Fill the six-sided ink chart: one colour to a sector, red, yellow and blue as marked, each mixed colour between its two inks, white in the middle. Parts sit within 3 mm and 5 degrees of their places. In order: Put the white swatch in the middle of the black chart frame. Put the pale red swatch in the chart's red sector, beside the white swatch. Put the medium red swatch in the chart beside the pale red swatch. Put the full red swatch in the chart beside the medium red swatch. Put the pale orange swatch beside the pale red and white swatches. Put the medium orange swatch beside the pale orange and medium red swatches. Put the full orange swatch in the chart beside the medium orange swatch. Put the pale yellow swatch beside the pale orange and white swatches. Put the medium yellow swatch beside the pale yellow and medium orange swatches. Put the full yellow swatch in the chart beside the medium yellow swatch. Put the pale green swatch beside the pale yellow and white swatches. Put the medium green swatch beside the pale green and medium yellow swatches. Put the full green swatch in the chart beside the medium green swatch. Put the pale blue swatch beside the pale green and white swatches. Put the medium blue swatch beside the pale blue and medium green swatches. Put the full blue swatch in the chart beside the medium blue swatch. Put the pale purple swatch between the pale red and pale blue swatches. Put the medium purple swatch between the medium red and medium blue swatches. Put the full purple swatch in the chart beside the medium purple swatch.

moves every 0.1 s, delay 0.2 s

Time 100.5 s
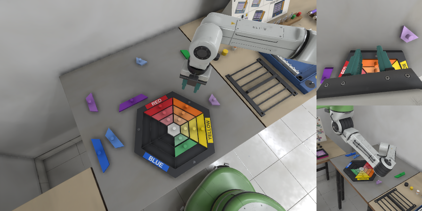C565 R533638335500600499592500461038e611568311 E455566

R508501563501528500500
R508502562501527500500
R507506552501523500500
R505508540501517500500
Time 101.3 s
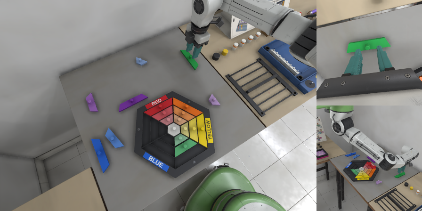C565 R539641380500600499547499412038e596568321 E455566

R499501500500500500500
hold
hold
R500508499
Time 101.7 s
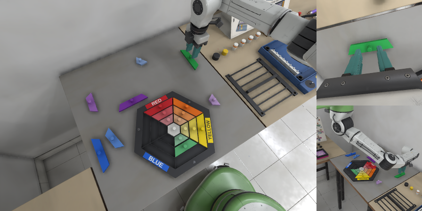C565 R539642380500600500546500411038e596569322 E455566

R500516499500500500462
R499517499
R500512500
R500506500
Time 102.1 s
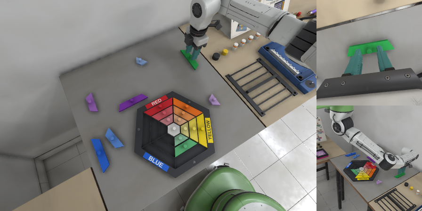C565 R539645380500600499546499411038e595570321 E455566

hold
hold
hold
hold
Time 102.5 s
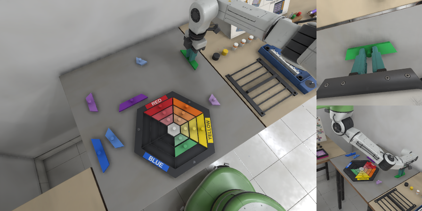C565 R539649380500600500546500411012e594571321 E455566

hold
R500489500
R500479498500499500500
R500472493500497500500
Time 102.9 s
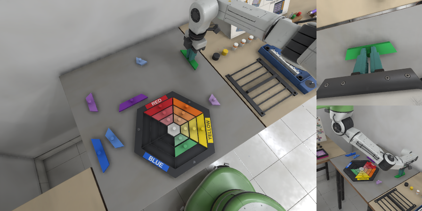C565 R539648380500600499546500411012e594571321 E455566

R499472485500494500500
R497477470500488500500
R496485456500482500500
R495493445500478500500
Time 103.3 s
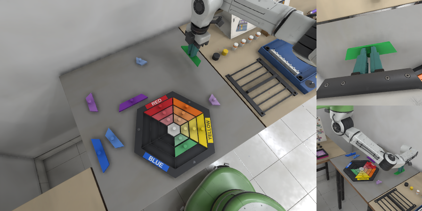C565 R539637376500600500552500415012e598568321 E455566

R495498440499476500500
R494500438499475500500e518505481
R494501438499474500500
R494501438499474500500
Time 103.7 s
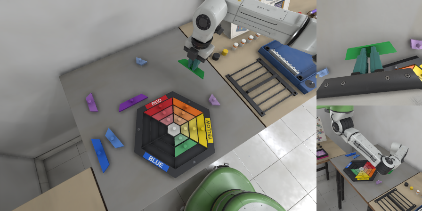C565 R537635350500600501579500439012e610568312 E455566

R495500438499475500500
R494500438499475500500
R494500438500475500500
R494500438500475500500
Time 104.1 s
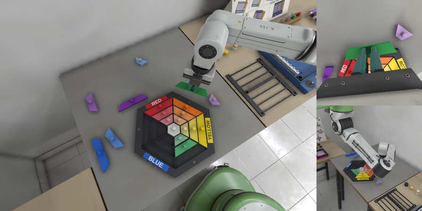C565 R535635327500600500595500468012e614568308 E455566

R495500438499474500500e496502502
R494500439499474499500
R494500439500475500500
R494501439500476500500
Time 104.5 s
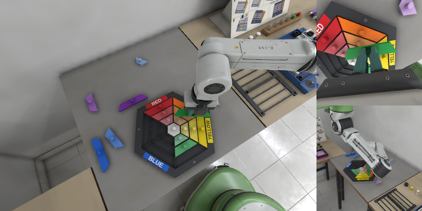C565 R532635301500600500600500505012e615567307 E455566

R495503441499477500500
R496508451499480500500e473519507
R497513463500484500500e477520502
R498513478500491500500e485513500
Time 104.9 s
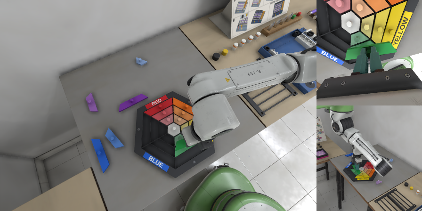C565 R530636276500600500592500539012e606572312 E455566

R499511490500496500500e493507499
R500506497
hold
hold
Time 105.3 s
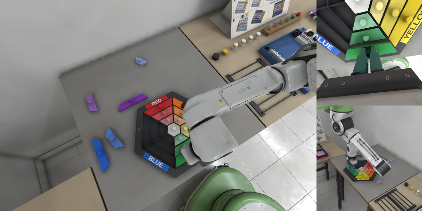C565 R529641267500600500587500550012e599578313 E455566

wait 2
R500506500
R500512499
R500512499
R500509500
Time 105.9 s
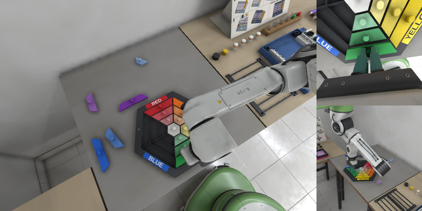C565 R529643267500600500587500549012e599578312 E455566

R500506500
R500503500500500500513
R500501500
hold
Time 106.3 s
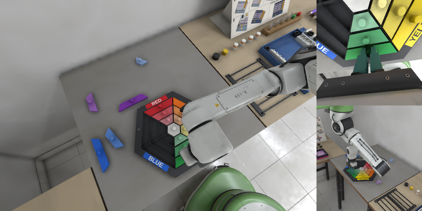C565 R529647267500600500587500549012e599579312 E455566

hold
hold
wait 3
R500493500
R500486501
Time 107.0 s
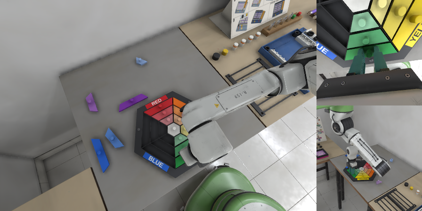C565 R529647267500600500587500549025e599579312 E455566

R497482506500501500500
R493482514500504500513
R486485529500508500500
R480491542500511500500e501497502
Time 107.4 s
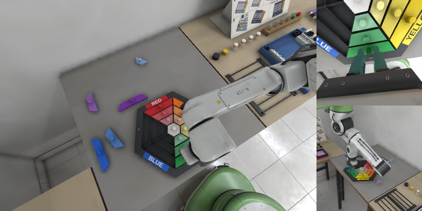C565 R529642268500600500587500549025e599578313 E455566

R476496552500513500500e498499502
R474499556500514500500e493501504
R473500558500515500500e488502507
R473500559500515500500e484502508
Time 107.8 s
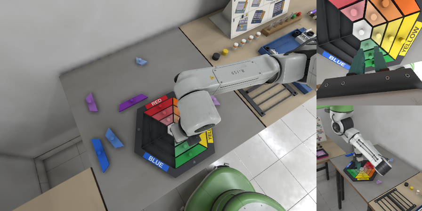C565 R521638284500600500594500535025e599577314 E455566

R473500559500515500500e480502510
R472500559501515500500e477501512
R472500559501515500500e474500513
R473500559501515501500
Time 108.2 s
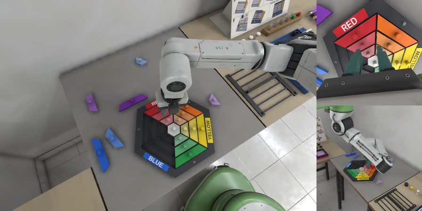C565 R510638309500600499599500514038e592577318 E455566

R473501559501515501500
R472500559501515500500
R472500559501515500500
R473500559501515500500
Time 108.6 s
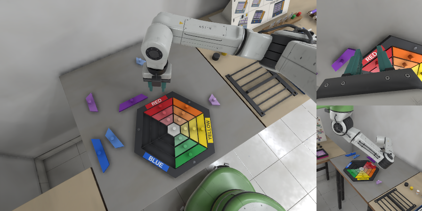C565 R498638334500600499600500492038e580577323 E455566

R473501558501515500500
R473502556501514500500
R477506548501512500500
R483509536501509500500
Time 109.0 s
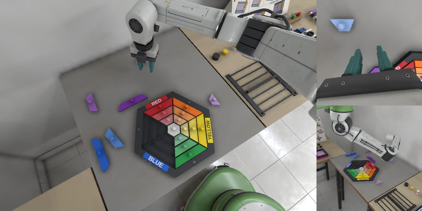C565 R485638362500600499595499468038e559570332 E455566

R490509522502506500500
R496507511
R499504504
hold
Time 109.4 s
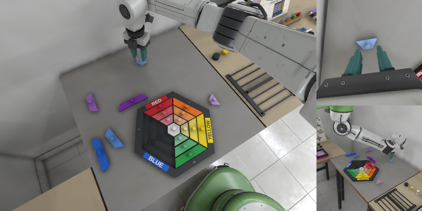C565 R479641374500600499590499457038e549568333 E455566

hold
hold
R501508500
R501516499500500500462
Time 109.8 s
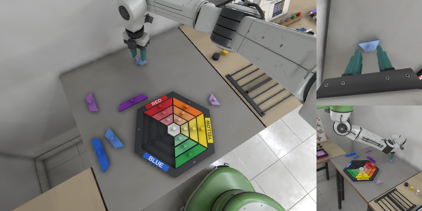C565 R479642375500600500590500457038e548568333 E455566

R500517499
R500512500
R500506500
hold
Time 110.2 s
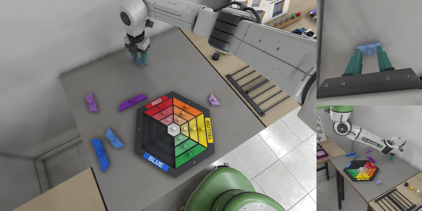C565 R479648375500600500590500457038e547569332 E455566

R500500500
hold
hold
hold
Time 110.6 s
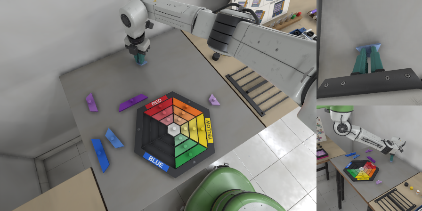C565 R479649375500600500590500457012e546570331 E455566

R500490500
R501479499500499500500
R502471494500495500500
R505472487500488500500
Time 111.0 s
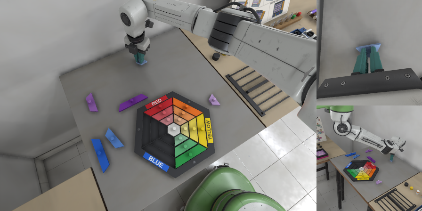C565 R479646375500600500590500457012e547570331 E455566

R508478475500476500500e525500501
R513486463499466500500e530504498
R515493455499458499500e532505496
R517497451499454499500
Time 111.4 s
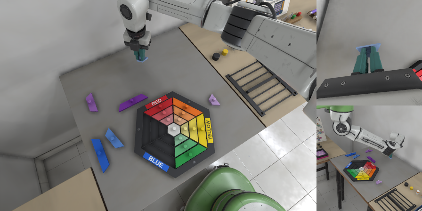C565 R481636368500600501598501481012e555567333 E455566

R517500448499452500500
R517500448499451500500
R517500448499451500500
R518500449500452499500
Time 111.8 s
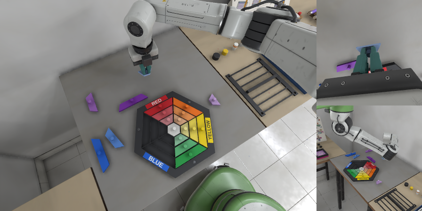C565 R488634347500600500589500545012e568569331 E455566

R518500449500452500500
R517500449499452500500e513491501
R517501449499451499500e508490502
R517500449499451499500e503488505
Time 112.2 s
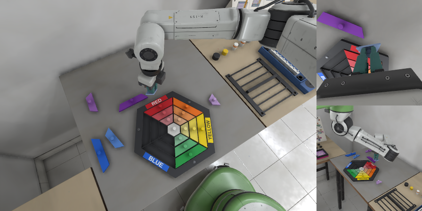C565 R496634325500600501539499592012e577565331 E455566

R517500449499452500500e499485507
R517500449499453500500e493486508
R517501449500453500500e486488508
R516503451500454500500e480491508
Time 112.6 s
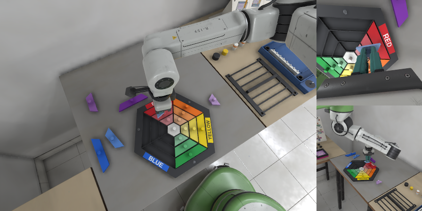C565 R503635304500600500469500595012e579560333 E455566

R514508460500461500500e479496506
R511513469499471499500
R507514481499483499500
R503511492500492500500
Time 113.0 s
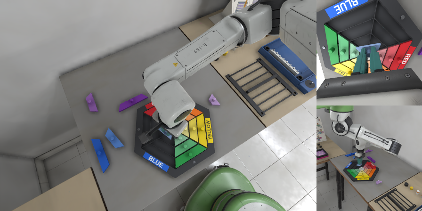C565 R509637285500600500420499560012e572557336 E455566

R501506498
hold
hold
hold
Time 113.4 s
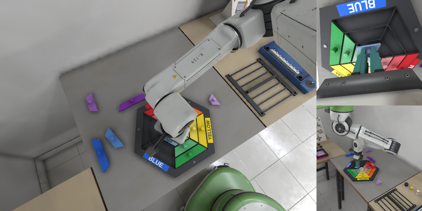C565 R511641282500600500413500550012e568558336 E455566

R500506500
R500512500
R500512500
R499508500
R500506500
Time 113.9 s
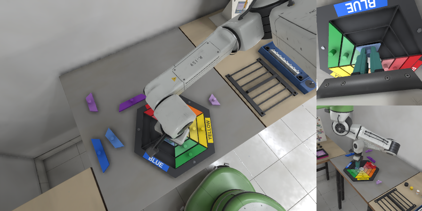C565 R511644282500600500414500550012e568559336 E455566

R500504500500500500513
hold
hold
hold
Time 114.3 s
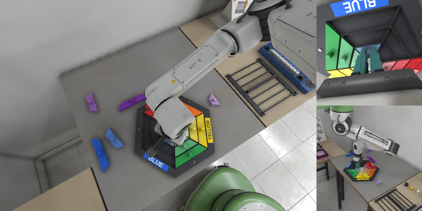C565 R511647282500600500414500550012e568561335 E455566

hold
hold
hold
hold
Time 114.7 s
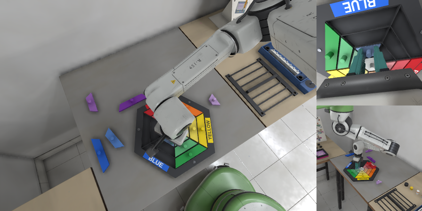C565 R511647282500600500414500550025e568561335 E455566

R500493500
R499486500
R494482500e497494503
R487482500500499500513e490496503
R474486500e477501502
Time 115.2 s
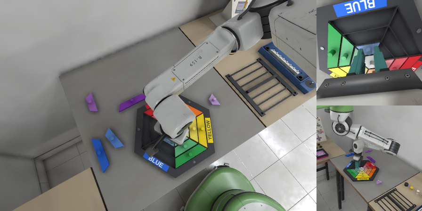C565 R510643282500600500414500550025e568559336 E455566

R461491500500498500500
R452495499
R449498499500498500500
R447500499500498500500
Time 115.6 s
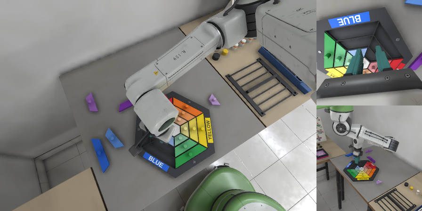C565 R498638282500600500413500549037e559559337 E455566

R447500500500498500500
R447501500500498501500e458505489
R449502500500498501500e462505488
R457505500
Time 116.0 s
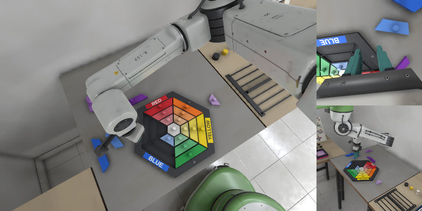C565 R475638282501600500411501546038e539561335 E455566

R468508500500499500500
R481508500
R491506500500499501500
R498504500
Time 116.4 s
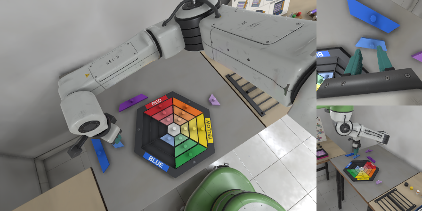C565 R459640281501600500410501544038e524563330 E455566

R500502500
hold
hold
R500508500
R500515501500500500462
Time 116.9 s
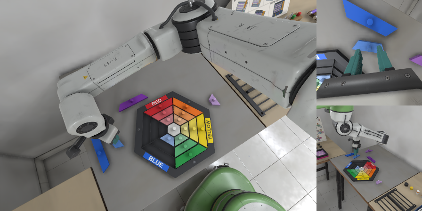C565 R457642281500600500410500544038e523564328 E455566

R500516500
R500512500
R501507500
hold
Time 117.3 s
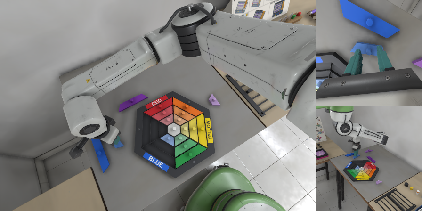C565 R457647282500600500410500544037e523566327 E455566

hold
hold
hold
hold
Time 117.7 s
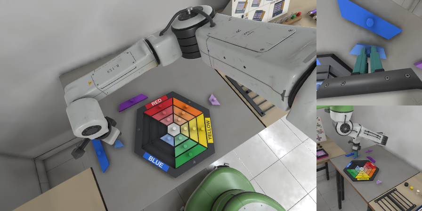C565 R457649282500600500410500544012e523566327 E455566

R500489500
R500479500500501500500
R503472499500506500500
R508472499500513500500e508494506
R515478498500525500500e516503505
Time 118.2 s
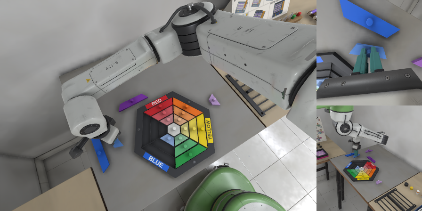C565 R458643282500600500411500545012e523563329 E455566

R522486497500536500500e522511502
R527493495500544500500e527517499
R529497495500548499500e530522496
R530500495500550499500e532525493
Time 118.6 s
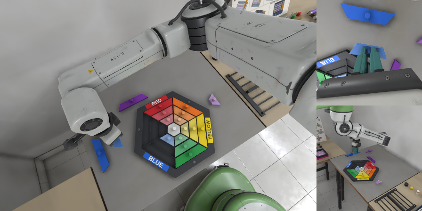C565 R463635281499600500431500572012e529565330 E455566

R530500496500551500500e534527490
R531500495500551500500e536527487
R531500495500551499500e536527484
R530500495500551499500e531516489
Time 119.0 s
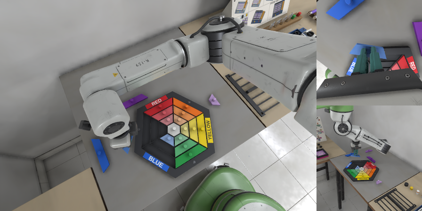C565 R476634279499600500495500600012e543575328 E455566

R529500496500551499500e527506496
R530500496500551500500e528501498
R531500496500551500500e529500497
R530501495500550499500e527499497
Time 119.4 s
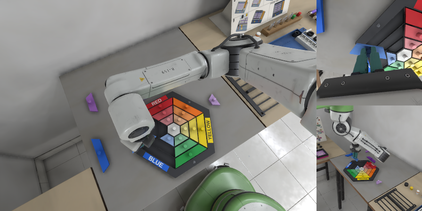C565 R490635277500600500571500570012e561582323 E455566

R528503496500548499500e526499496
R524508496500541499500e524500495
R519513497500532500500e523505490
R511514498500519500500
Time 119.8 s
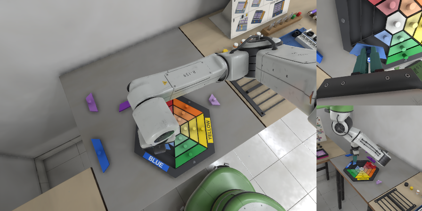C565 R501635275500600500599500515012e570582322 E455566

R505511499500509500500
R502506500
hold
hold
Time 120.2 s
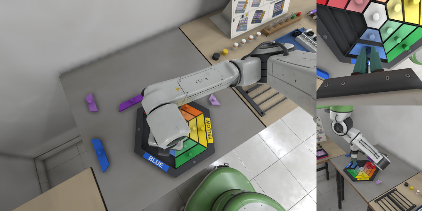C565 R506641274500600500599500483012e577584319 E455566

hold
R499505500
R499511500
R500512500
